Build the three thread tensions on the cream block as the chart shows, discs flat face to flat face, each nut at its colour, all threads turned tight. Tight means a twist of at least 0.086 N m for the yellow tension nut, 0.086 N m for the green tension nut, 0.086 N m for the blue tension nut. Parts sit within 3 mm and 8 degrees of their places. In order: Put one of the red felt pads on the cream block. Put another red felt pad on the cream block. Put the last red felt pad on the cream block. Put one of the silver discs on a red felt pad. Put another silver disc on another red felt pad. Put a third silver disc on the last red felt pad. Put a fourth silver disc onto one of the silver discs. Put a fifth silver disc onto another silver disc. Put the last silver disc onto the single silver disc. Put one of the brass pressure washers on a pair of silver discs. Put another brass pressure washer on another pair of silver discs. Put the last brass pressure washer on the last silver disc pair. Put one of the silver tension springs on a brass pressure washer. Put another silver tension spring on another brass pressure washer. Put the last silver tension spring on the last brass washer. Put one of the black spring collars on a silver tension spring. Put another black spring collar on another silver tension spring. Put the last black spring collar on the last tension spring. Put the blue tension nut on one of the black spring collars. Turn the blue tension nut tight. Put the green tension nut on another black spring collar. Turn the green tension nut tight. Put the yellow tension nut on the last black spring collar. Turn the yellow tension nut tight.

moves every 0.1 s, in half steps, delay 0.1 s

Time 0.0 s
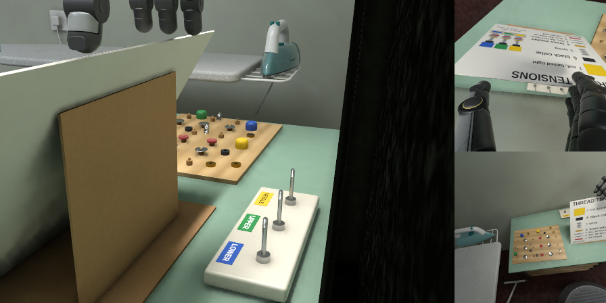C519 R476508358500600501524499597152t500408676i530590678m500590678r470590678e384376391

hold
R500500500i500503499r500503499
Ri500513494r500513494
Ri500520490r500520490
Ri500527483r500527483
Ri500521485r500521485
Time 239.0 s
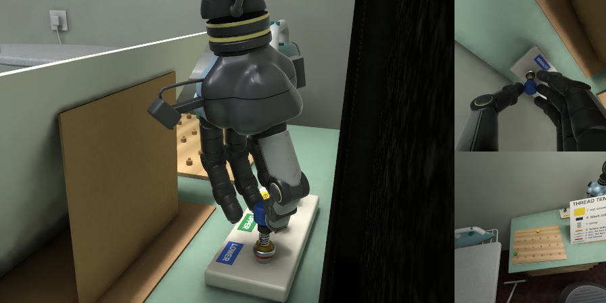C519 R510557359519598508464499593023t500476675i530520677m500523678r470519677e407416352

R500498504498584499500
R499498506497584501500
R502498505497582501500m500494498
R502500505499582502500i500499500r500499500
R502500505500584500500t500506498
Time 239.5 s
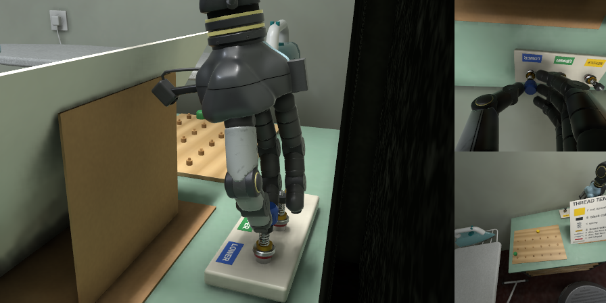C519 R510557359519598493538500592023t500477676i530518677m500523679r470518677e417404375

R503500503498586499500
R505498504497584501500
R505498504497578501500
R503500503499564502500
R503498503499536502500
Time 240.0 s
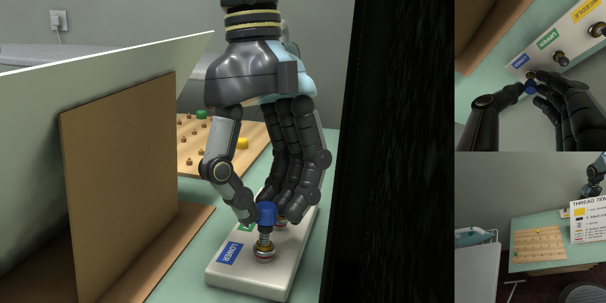C519 R510557359509598482591500542023t500477676i530518677m500523678r470517677e428403396

hold
hold
R502500501
R501500498t500503499m500497499
R501500498500494500500t500499500m500501500
R499500497500474500500i500501500r500501500
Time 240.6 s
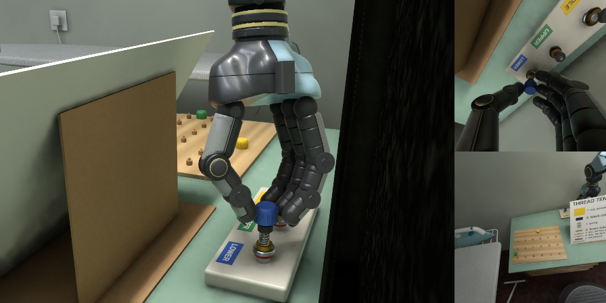C519 R510557359506598481595500532023t500477676i530518677m500523678r470517677e431404400

R499500497500450500500m500501500
R497500497500430500500t500499500i500502500m500501500r500502500
R498500499500418500500t500498500i500503500m500502500r500503500
R498500499500416500500t500495500i500507500m500505500r500507500
R497500497502418501500i500507501r500508501
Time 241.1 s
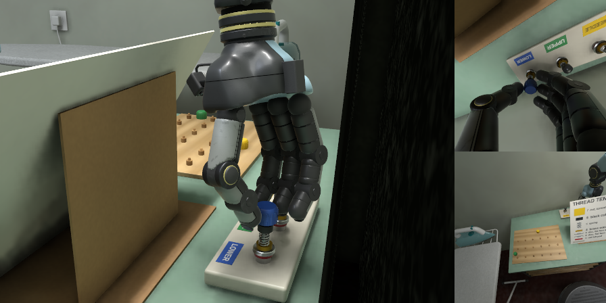C519 R510557359514598485569501572027t500474676i530519677m500525679r470519677e425403389

R497500497503418499500i500506501m500502500
R498500495503418499500
R499500497502418501500i500502500r500502500
R501500498502416501500
R502502496503416499500
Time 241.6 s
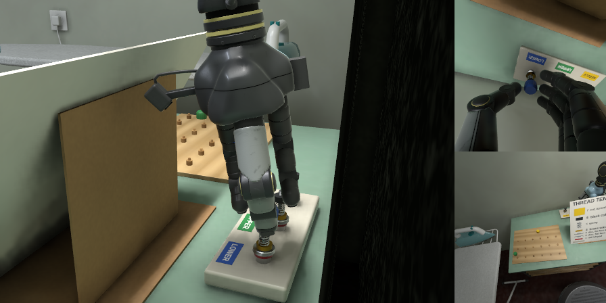C519 R510556359520598499500501600035t500470676i530527678m500528679r470527678e413407366

R500502496503418499500
R501500498502424501500
R500500500502432501500
R501500498503458499500
hold
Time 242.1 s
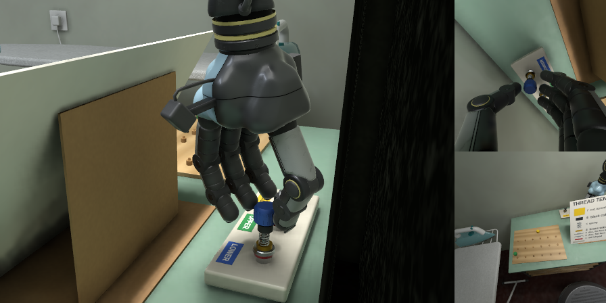C519 R510556359515598513434500575035t500470676i530527678m500528679r470528678e405421346

hold
hold
R500502500500502500500t500503500i500498500m500497500r500498500
R499500502500504500500t500506500i500495500m500494500r500495500
Ri500495500m500494500r500495500
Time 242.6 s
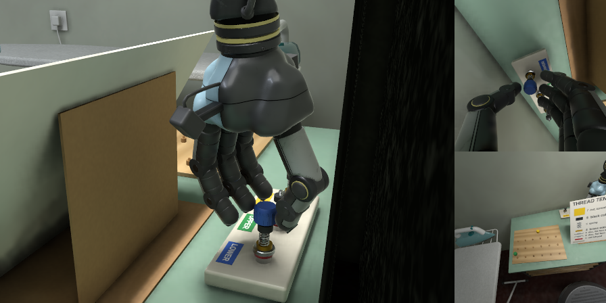C519 R510556359515598515430500571034t500470676i530527678m500528679r470527678e404423344

R499498502498504499500t500506500i500495500m500494500r500495500
R500500500t500501500i500495500m500495500r500495500
R501500503500506500500t500504499i500499500m500498499r500499500
R500500500500526500500t500507497i500499499m500497498r500499499
R499500502500548500500
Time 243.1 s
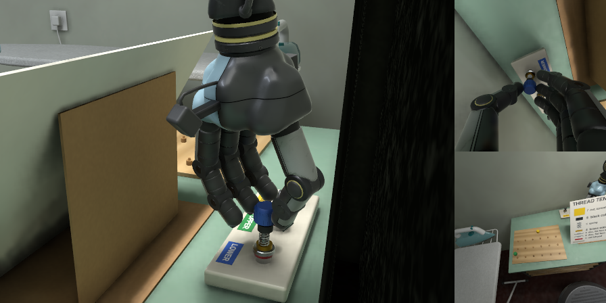C519 R510556359515598514433500574024t500475677i530520678m500522679r470520678e405421346

R498500504500566500500t500507498i500498499m500494498r500498499
R498500504500576500500
R500498504500582500500m500494499
R500498504497584501500
R500498504497584501500
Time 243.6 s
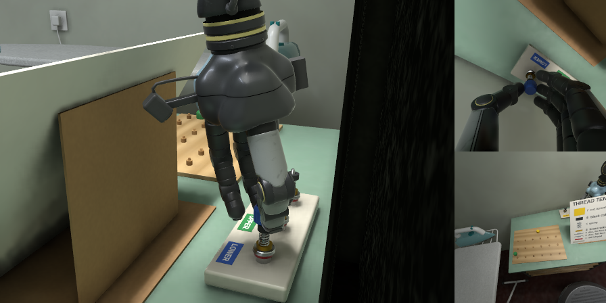C519 R510557359520598505478500598022t500477676i530519677m500523678r470519677e410410360

R500498504498584499500
R501500503500582500500
R503498503500584500500
R503500503497586501500
R504498502497584501500
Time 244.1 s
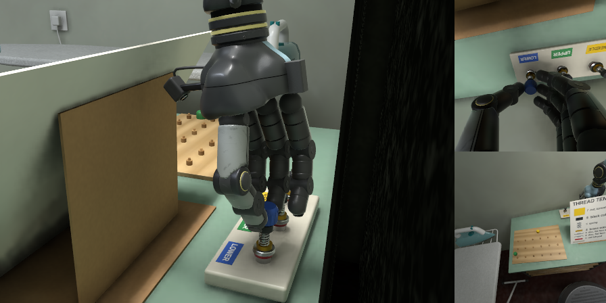C519 R510557359517598489559499581022t500477676i530519677m500523679r470519677e422403384

R504498502497578501500
R504500500497566501500
R502500501497538501500
hold
R501498498
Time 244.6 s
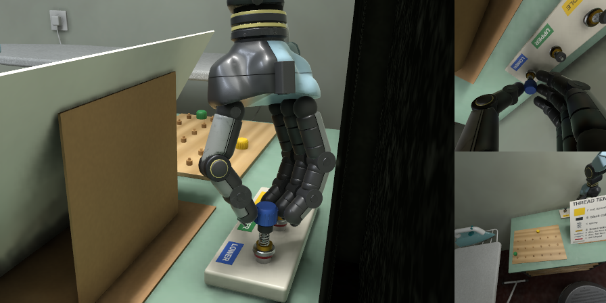C519 R510557359507598480595500532022t500477676i530519677m500523679r470519677e431404400

hold
Rt500504499m500495499
R501500498500498500500t500501500m500499500
R501500498500492500500t500499500i500501500m500501500
R499500497502472501500r500501500
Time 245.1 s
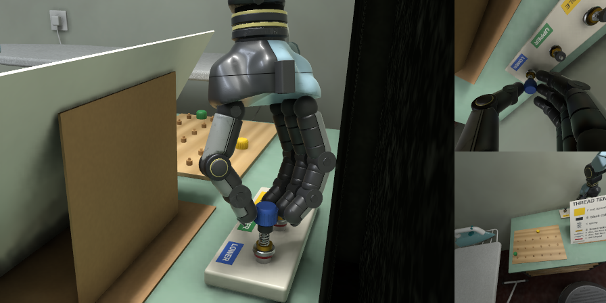C519 R510556359507598480594500533024t500476676i530519677m500523679r470519677e431404401

R498500499502450501500i500502500m500501500r500502500
R496500498500430500500t500499500i500502500m500502500
R498500499500418500500t500496500i500504500m500504500r500504500
R498500499502414501500t500495499i500506500m500504499r500506500
R499500497503414499500
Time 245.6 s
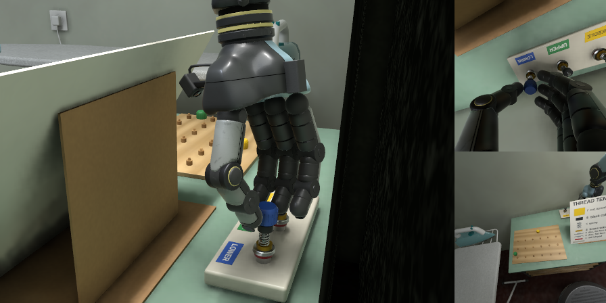C519 R510557359515598486562501578030t500473676i530522677m500527679r470522677e425403389

R499500497503416499500i500504501r500504501
R497500497503416499500t500499500m500500499
R499500497502416501500m500499500
R500500496502416501500
R502500496503418499500
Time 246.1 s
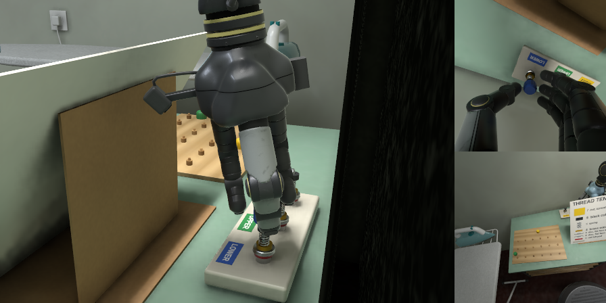C519 R510556359520598502489501599034t500470676i530527678m500528678r470527678e413408365

R499502497503420499500
R501500498503424499500
R502502501502438501500
R501502498500466500500
R500500500500488500500
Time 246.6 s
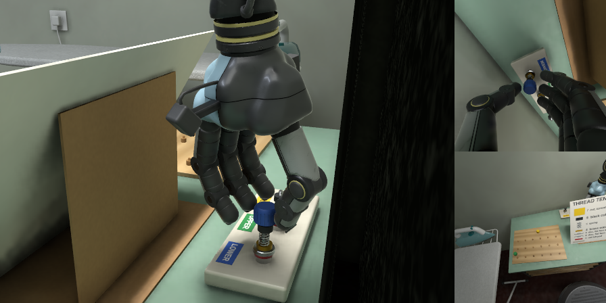C519 R510557359514598514431500572034t500470676i530527678m500527678r470527678e405421346

hold
hold
R502500501500502500500t500502500i500498500m500497500r500498500
R501500503500504500500t500505500i500495500m500495500r500495500
R501500503500504500500m500495500
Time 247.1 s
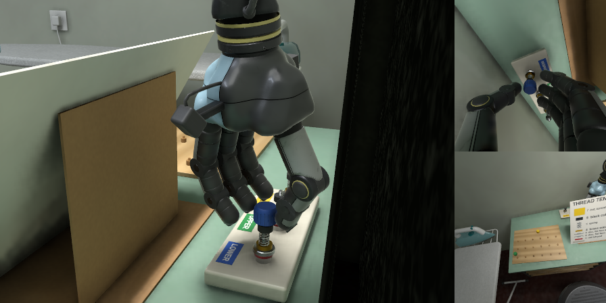C519 R510556359514598514430500571031t500471676i530526678m500526678r470526678e405422345

R500500500500504500500t500505500i500495500m500495500r500495500
R500500500500504500500t500505500i500495500m500495500r500495500
R499500502500508500500t500501500i500499500m500499500r500500499
R499500502500526500500t500503498i500500499m500498498r500500499
R499500502500546500500t500505498i500500499m500497498r500500499
